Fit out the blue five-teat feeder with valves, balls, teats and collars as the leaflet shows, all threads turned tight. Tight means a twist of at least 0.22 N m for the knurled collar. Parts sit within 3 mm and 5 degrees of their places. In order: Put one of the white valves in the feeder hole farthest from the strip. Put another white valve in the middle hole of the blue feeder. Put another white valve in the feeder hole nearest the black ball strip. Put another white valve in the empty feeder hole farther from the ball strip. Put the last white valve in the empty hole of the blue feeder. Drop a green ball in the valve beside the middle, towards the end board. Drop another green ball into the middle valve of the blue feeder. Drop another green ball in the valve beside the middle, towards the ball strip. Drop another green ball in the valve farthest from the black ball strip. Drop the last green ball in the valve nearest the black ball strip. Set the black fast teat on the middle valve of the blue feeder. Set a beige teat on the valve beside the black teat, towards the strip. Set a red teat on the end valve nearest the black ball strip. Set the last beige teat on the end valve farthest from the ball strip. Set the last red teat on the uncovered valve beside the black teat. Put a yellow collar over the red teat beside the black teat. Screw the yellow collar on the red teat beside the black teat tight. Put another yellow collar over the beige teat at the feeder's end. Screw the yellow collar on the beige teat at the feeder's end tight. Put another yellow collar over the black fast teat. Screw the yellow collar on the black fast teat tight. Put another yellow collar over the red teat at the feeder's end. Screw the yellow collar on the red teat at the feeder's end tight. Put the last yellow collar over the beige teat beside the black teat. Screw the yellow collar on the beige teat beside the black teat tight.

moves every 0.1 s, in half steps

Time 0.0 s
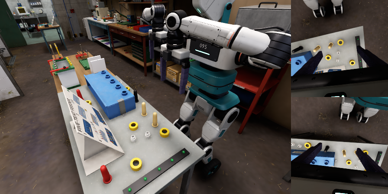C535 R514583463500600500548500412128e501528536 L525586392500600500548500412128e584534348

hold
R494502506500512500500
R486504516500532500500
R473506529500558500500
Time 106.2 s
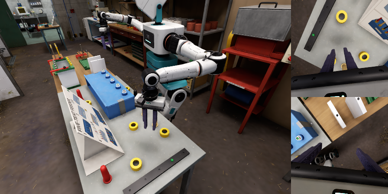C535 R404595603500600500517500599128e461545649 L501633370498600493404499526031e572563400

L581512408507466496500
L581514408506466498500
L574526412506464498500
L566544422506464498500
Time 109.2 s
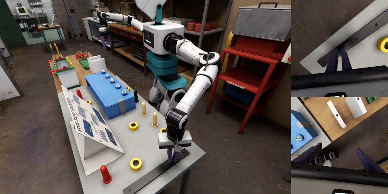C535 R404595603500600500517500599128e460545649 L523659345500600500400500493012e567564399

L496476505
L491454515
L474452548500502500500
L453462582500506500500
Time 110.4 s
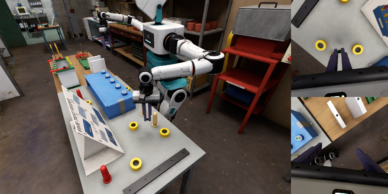C535 R404595603500600500517500599128e460545649 L494637395500600499400500505012e568562399

L439470605503508501500
Re500502500 L439470605502508499500e423486483
L439468605502506499500e413478487
L439466605501506502500
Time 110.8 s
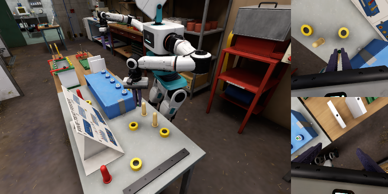C535 R404595603500600500517500599128e460545649 L480630418500600499400500510012e552559395

L442468606503508501500
L441468604502508499500
L439468605502506499500
L441470604501506502500e391474527
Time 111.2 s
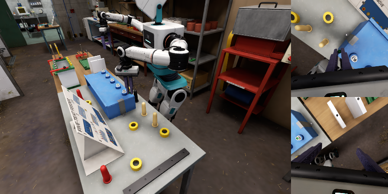C535 R404595603500600500517500599128e460545649 L467623441501600500401501515012e527555397

L448476593501506502500e404474532
L456486576501506502500e422482533
L472506546
L487522520
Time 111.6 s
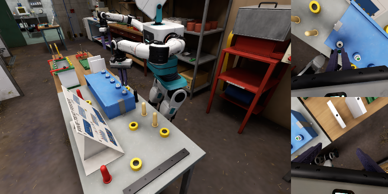C535 R404595603500600500517500599128e460545649 L458620458500600499402501519012e510551404

L497520507
hold
hold
hold
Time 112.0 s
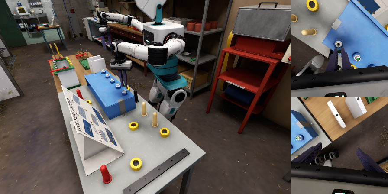C535 R404595603500600500517500599128e460545649 L458623459500600500402500519012e509552404

L498502485
L496504472
L497510473
L499514484
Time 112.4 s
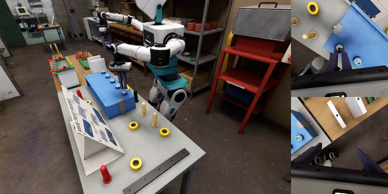C535 R404595603500600500517500599128e460545649 L457624454500600500402500519012e512553403

L498514494
L499514498
hold
hold
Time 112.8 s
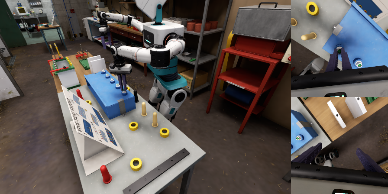C535 R404595603500600500517500599128e460545649 L457626453500600500402500519012e512555403

L500500500
hold
L500500500500500500510
hold
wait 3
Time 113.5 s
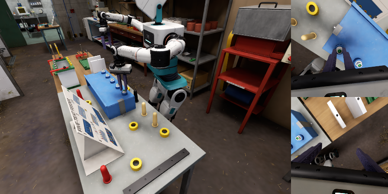C535 R404595603500600500517500599128e460545649 L457626453500600500402500519022e512555403

hold
hold
L501480502
L505464504500504500525
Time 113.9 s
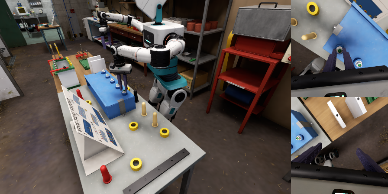C535 R404595603500600500517500599128e460545649 L457625453500600500402500519022e512554403

L517474515500528500500
L530498528500554500500
L540516536500568500500
L543524541500574500500e497506499
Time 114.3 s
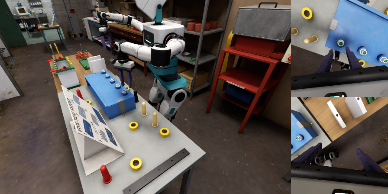C535 R404595603500600500517500599128e460545649 L463623459500600500414500551047e513554402

L544526543502574499500e494506502
L542526540502570499500e488508508
L535528532499558498500
L524530523500542500500
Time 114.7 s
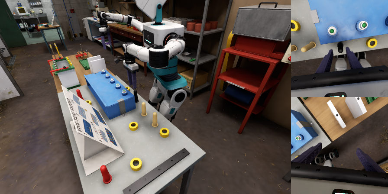C535 R404595603500600500517500599128e460545649 L472629467500600499451501587047e510555403

L515530512502522499500
L506528506
L501516502500500500500
hold
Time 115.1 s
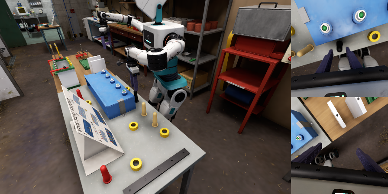C535 R404595603500600500517500599128e460545649 L474634469500600500460500591047e509558404

hold
L501522502
L501544502500500500497
L502558499
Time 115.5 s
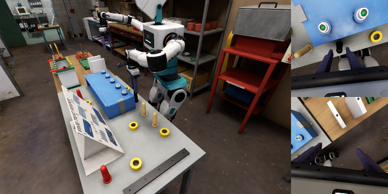C535 R404595603500600500517500599128e460545649 L474639469500600500460500591047e509561404

L502562499
L500552500
L500536500501500502497
L500518500
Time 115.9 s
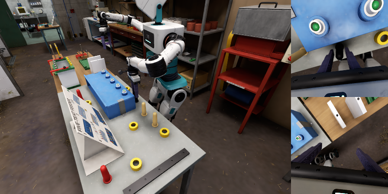C535 R404595603500600500517500599128e460545649 L474650469500600500460500591041e508567404

L500506500500500500497
hold
L500500500500500500497
hold
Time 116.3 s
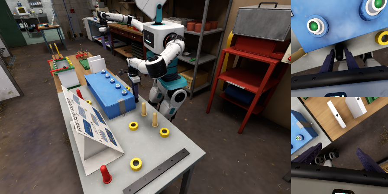C535 R404595603500600500517500599128e460545649 L474651469500600500460500591035e508567404

L500500500500500500497
hold
L500498500500500500497
hold
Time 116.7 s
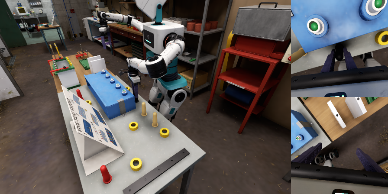C535 R404595603500600500517500599128e460545649 L474651469500600500460500591029e508567404

L500500500500500500497
hold
L500500500500500500497
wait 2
L500500500500500500497
hold
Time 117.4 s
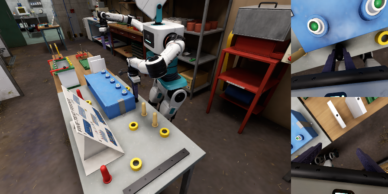C535 R404595603500600500517500599128e460545649 L474651469500600500460500591024e508567404

hold
L500480500e501480497
L499454503500500500497
L498426511
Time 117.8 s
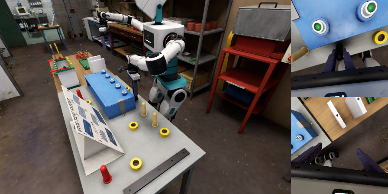C535 R404595603500600500517500599128e460545649 L474644470500600500459500591023e508564404

L496408524
L487406544
L477414560
L455428564499500498497
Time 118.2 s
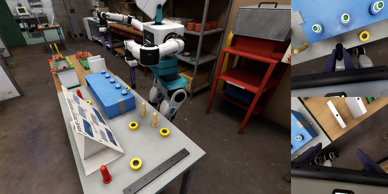C535 R404595603500600500517500599128e460545649 L470624480500600500460500591022e501554409

L433440562
L418450557e437468564
L410456553
L407460548501500502500
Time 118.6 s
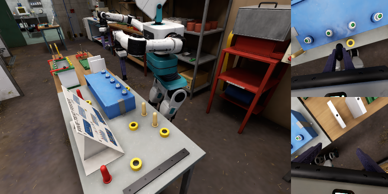C535 R404595603500600500517500599128e460545649 L452613492501600500459501591022e486547423

L408464545
L418474538
L434488530
L460508519
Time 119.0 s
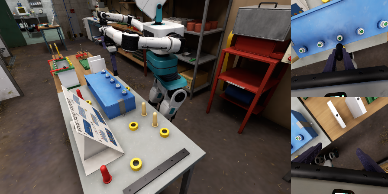C535 R404595603500600500517500599128e460545649 L436609500501600500459501591021e478545437

L483522506
L494518499
hold
hold
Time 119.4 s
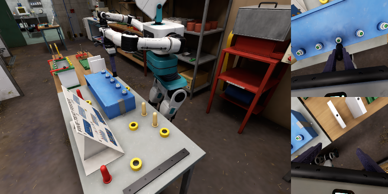C535 R404595603500600500517500599128e460545649 L435612500500600500459500591021e476547438

L500500500
L497500499
L483502492
L470504486
L470512486
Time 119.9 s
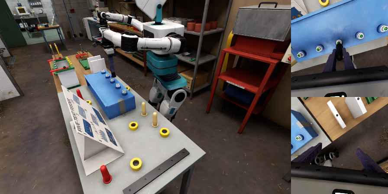C535 R404595603500600500517500599128e460545649 L431612499500600500459500591021e476548439

L479518490
L490516495
L497512499
L498512501
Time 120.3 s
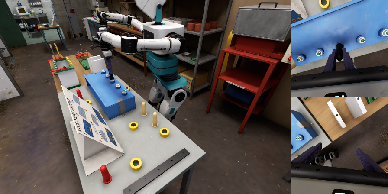C535 R404595603500600500517500599128e460545649 L428616497500600500459500591021e476550439

L500512500
L500512500
L500514500500500500508
L500512500500500500508
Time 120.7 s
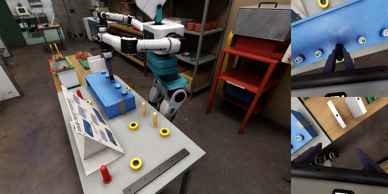C535 R404595603500600500517500599128e460545649 L428618497500600500459500591024e475551439

L500508500500500500508
hold
L500502500500500500508
hold
L500500500500500500508
hold
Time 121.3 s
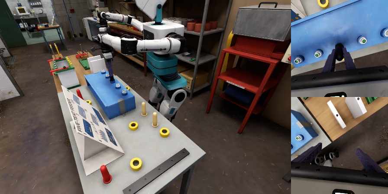C535 R404595603500600500517500599128e460545649 L428619497500600500459500591025e475551439

hold
L500500500500500500516
hold
hold
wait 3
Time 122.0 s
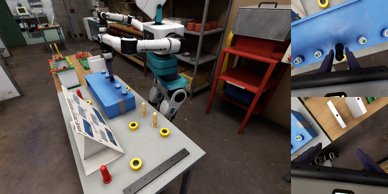C535 R404595603500600500517500599128e460545649 L428619497500600500459500591042e475551439

L500474500
L500444500
L502412496
L510398489500500500506
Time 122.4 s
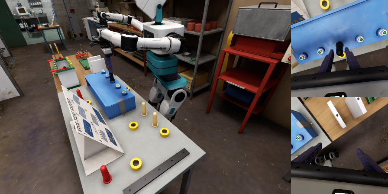C535 R404595603500600500517500599128e460545649 L428608497500600500459500591042e476546439

L537432457500496500500
L565482423500494500500
L579516405500492500500
L582532402501492497500
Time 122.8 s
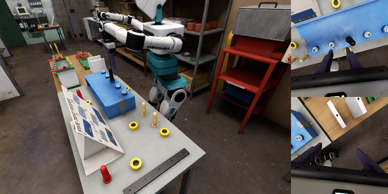C535 R404595602500600500517500599128e460545649 L440600483499600500456499590048e487543424

L582538405501492497500
L582538405499492498500
L582538402499492498500e603522427
L582540402499492498500
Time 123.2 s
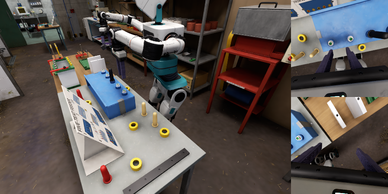C535 R404595603500600500517500599128e460545649 L458608462499600500451499587048e507548406

L582538405499492498500
L582536405501492497500
L582536405501492497500
L582536405499492498500
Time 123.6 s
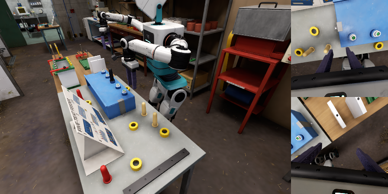C535 R404595603500600500517500599128e460545649 L475616441499600501445499584048e536556396

L582536405499492498500
L581536403499492498500
L581536403499492498500
L580534406497492499500
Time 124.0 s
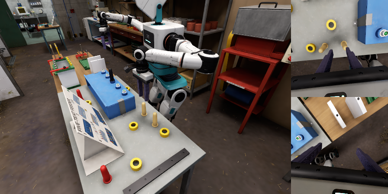C535 R404595603500600500517500599128e460545649 L493624420500600501441499580048e565561398

L570534417497492499500
L557534433499494498500e563512528
Re497506499 L532536458e534510516
L513534482e512506507
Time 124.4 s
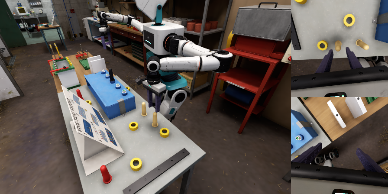C535 R404595603500600500517500599128e460546649 L506632406500600501437499578048e581563404

L502520496497500499500
L502508499
hold
hold
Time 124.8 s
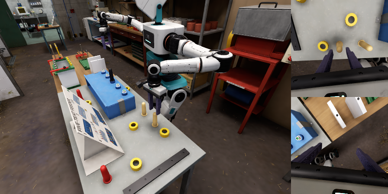C535 R404595603500600500517500599128e460546649 L506634405500600500437500578048e581563404

L501520502
L501544502500500500497
L501558502
L502562499
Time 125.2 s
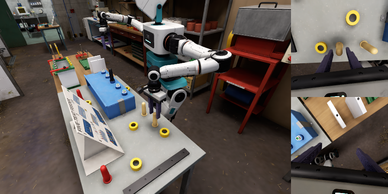C535 R404595603500600500517500599128e460546649 L506644405501600500437500578047e580563404

L502552499
L503536501500500500497
L501518502
L500504500499500503497
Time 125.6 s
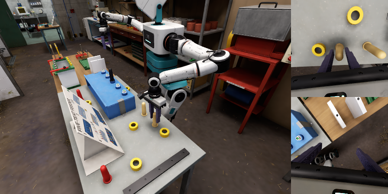C535 R404595603500600500517500599128e460546649 L506651406501600500437500578038e578563403

hold
L500500500500500500497
hold
L500500500500500500497
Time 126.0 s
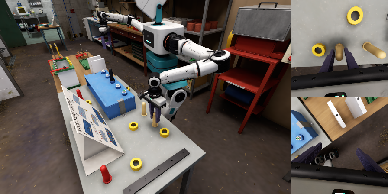C535 R404595603500600500517500599128e460546649 L506651405500600500437500578032e578563403

hold
L500500500500500500497
hold
L500500500500500500497
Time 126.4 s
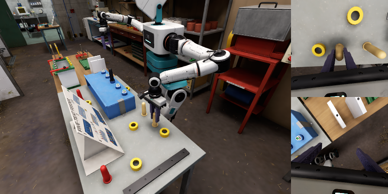C535 R404595603500600500517500599128e460546649 L506651405500600500437500578026e579563403

hold
L500500500500500500497
hold
hold
L500500500500500500497
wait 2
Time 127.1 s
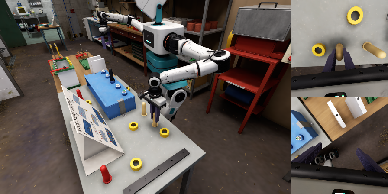C535 R404595603500600500517500599128e460546649 L506651405500600500437500578024e579563403

L500474500500500500497
L498444501
L496416505
L492396510
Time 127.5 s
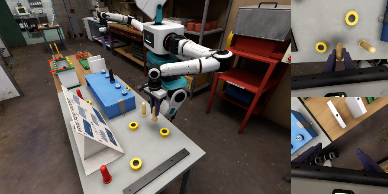C535 R404595603500600500517500599128e460546649 L506637406500600500437500578023e581562404

L480388525500500500497
L468392542
L452408562
L438428578
